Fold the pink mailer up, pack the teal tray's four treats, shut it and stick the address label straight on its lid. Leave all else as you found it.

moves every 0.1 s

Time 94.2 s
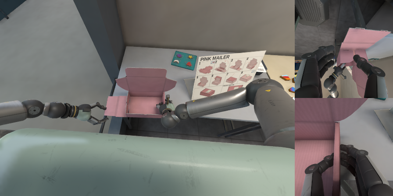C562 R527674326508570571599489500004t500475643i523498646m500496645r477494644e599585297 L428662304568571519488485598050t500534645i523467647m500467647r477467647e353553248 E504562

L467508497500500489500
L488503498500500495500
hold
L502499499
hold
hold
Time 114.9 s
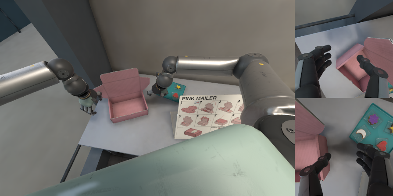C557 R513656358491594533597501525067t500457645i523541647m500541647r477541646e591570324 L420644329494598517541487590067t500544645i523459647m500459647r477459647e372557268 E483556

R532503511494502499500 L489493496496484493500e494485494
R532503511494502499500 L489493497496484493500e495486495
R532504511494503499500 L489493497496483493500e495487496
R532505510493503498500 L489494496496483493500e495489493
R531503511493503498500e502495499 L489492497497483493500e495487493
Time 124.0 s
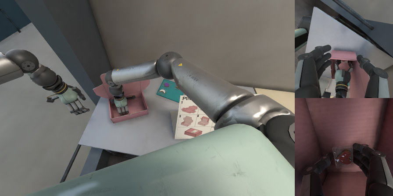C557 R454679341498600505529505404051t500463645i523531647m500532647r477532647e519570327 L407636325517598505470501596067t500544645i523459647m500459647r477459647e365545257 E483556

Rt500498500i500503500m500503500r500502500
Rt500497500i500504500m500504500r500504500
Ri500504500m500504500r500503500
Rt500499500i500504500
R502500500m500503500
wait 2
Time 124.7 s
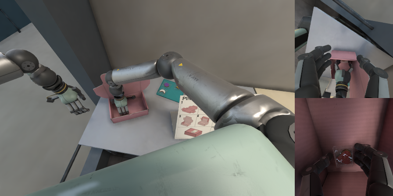C557 R454679341498600505529505404057t500462645i523535646m500536646r477535646e519570327 L407636325517598505470501596067t500544645i523459647m500459647r477459647e365545257 E483556

R502486499r500501500
R502471498t500495499i500508500m500506500r500506500
R501456498t500495500i500506500r500506500
R504450497m500504500
R516454498500498500500
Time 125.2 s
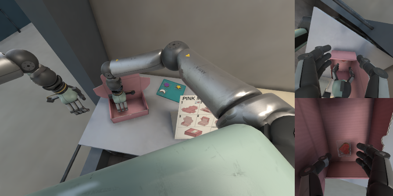C557 R455662341498600505529506405066t500458645i523541646m500541646r477540646e524561330 L407636325517598505470501596067t500544645i523459647m500459647r477459647e365545257 E483556

R529466498499496499500
R543483500499494499500
R552497501499492499500e546492509
R555505503499491500500e547495507
R555506504499491500500
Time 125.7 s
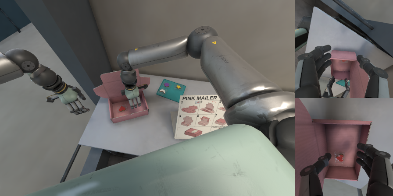C557 R477654342498600504541505409067t500457645i523542646m500541646r477541646e546553336 L407636325517598505470501596067t500544645i523459647m500459647r477459647e365545257 E483556

R554506507499491499500
R552506512499490499500
R550506519499490499500
R548506525499490499500
R542506532499490500500
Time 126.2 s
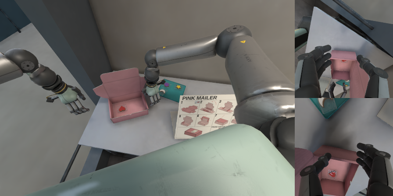C557 R504658350499600502557502418067t500457645i523542646m500541646r477541646e569552334 L407636325517598505470501596067t500544645i523459647m500459647r477459647e365545257 E483556

R537507537499490500500
R533506542499490499500e504497499
R529506544499490499500
R528505546500490500500
R526505542500491500500
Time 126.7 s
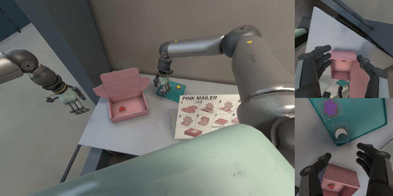C557 R522662373500600500571500430067t500457645i523542646m500541646r477541646e573552333 L407636325517598505470501596067t500544645i523459647m500459647r477459647e365545257 E483556

R516502526
R505500508501498499500
hold
hold
hold
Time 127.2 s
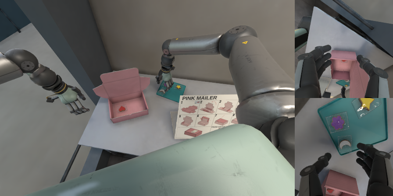C557 R526663380500600500575500433067t500457645i523542646m500541646r477541646e571552334 L407636325517598505470501596067t500544645i523459647m500459647r477459647e365545257 E483556

R501499499
hold
hold
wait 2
R500499499
R499499498
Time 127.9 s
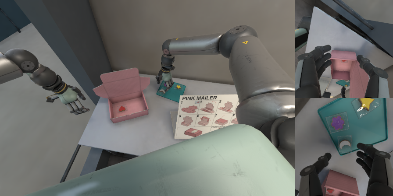C557 R526663380500600500574500433067t500457645i523542646m500541646r477541646e571552334 L407636325517598505470501596067t500544645i523459647m500459647r477459647e365545257 E483556

hold
hold
hold
R505510500501500502500
R509521501502500503500
R512527501502500502500
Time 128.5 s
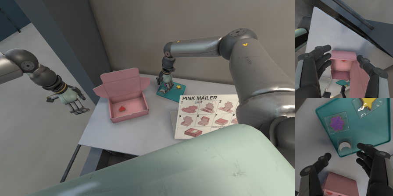C557 R527667380498600501574502433067t500457645i523542646m500541646r477541646e573555333 L407636325517598505470501596067t500544645i523459647m500459647r477459647e365545257 E483556

R511524501502500502500
R507519500502500502500
R502513499
R500510499
R500509499
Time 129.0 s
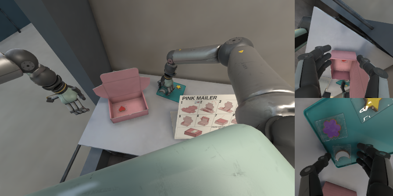C557 R530677381496600504574505433067t500457645i523542646m500541646r477541646e574561333 L407636325517598505470501596067t500544645i523459647m500459647r477459647e364545257 E483556

R500505499
hold
hold
R501501498499500499500t500504500i500496500m500496500r500496500
R501502498497500497500t500505500i500495500m500495500r500495500
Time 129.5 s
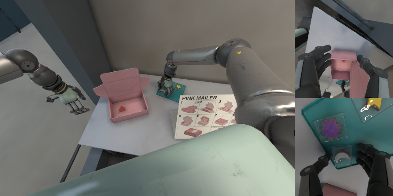C557 R530678381496600503574505433067t500457645i523542646m500541646r477541646e573562333 L407636325517598505470501596067t500544645i523459647m500459647r477459647e365545257 E483556

R502502497496500496500i500495500m500495500r500495500
R503504496497500496500t500505500i500495500m500495500r500495500
R505504495497500497500t500505500i500495500m500495500r500495500
R506505494t500505500i500495500m500495500r500495500
R506505494i500495500m500495500r500495500
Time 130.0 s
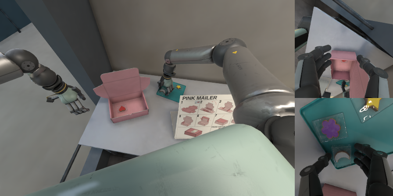C557 R530678381499600501574501433059t500458645i523535646m500535646r477534646e570562334 L407636325517598505470501596067t500544645i523459647m500459647r477459647e365545258 E483556

R506505494i500495500m500495500r500495500
Ri500495500m500495500r500495500
Rt500499500i500495500m500495500r500495500
Rr500495500
Ri500495500m500495500r500501500
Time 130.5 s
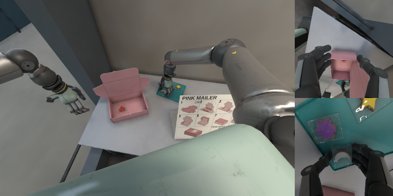C557 R531679380501600499574499433050t500460645i523529646m500529646r477528647e570562334 L407636325517598505470501596067t500544645i523459647m500459647r477459647e365545257 E483556

Ri500495500m500501500
Rr500502500
Rt500504500i500499500m500499500r500498500
Rt500508499i500498499m500496499r500495499
Rt500511499i500496499m500494499r500494499
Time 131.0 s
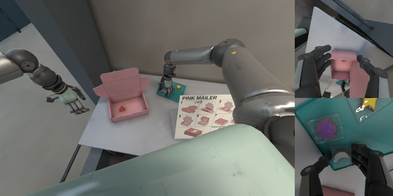C557 R531679380501600499575498433050t500460645i523527646m500527646r477528646e569562334 L407636325517598505470501596067t500544645i523459647m500459647r477459647e365545257 E483556

hold
Ri500495499r500495499
hold
R501499498m500495499
R501495498
R501485499
R500473498
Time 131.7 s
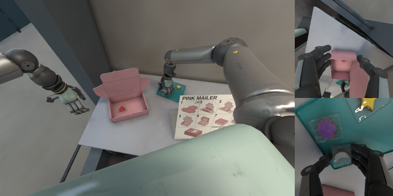C557 R531677379501600499575498433048t500461645i523526646m500527646r477527646e571560333 L407636325517598505470501596067t500544645i523459647m500459647r477459647e365545257 E483556

R496463493500502500500
R490458485501504500500e511476499
R481468473501506500500e507481500
R473481463501509501500
R468490459500511501500
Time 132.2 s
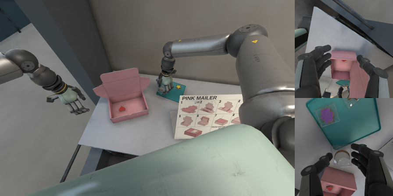C557 R523660369500600501568500427048t500461645i523526646m500527646r477527646e577551333 L407636325517598505470501596067t500544645i523459647m500459647r477459647e365545257 E483556

R467492460500512501500
R463492463501512501500
R460491468501512501500
R455491475501513501500
R452492481501513500500
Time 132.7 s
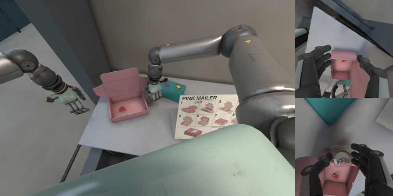C557 R503656351499600503549503413048t500461645i523526646m500527646r477527646e569552335 L407636325517598505470501596067t500544645i523459647m500459647r477459647e365545257 E483556

R450492488501513501500e453500507
R450494493501513501500
R459507496501511501500
R471524497501508501500
R485535500
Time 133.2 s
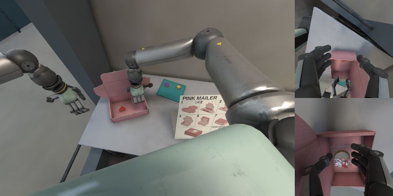C557 R481657347499600504531505405048t500461645i523526646m500527646r477527646e547556336 L407636325517598505470501596067t500544645i523459647m500459647r477459647e365545257 E483556

R496539502
R501537502
R502531501
R501524499
R501516499
